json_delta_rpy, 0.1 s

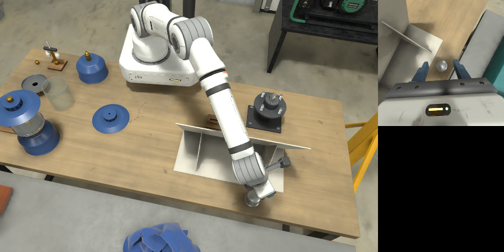R 628 441 154, -20 43 -88, 91 41 -1, 64. Base. Camera 988 190 989, -56 0 -83, -6 100 4

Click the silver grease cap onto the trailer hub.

{"arm": {"position": {"x": 0.2, "y": 0.1, "z": -18.8}}}
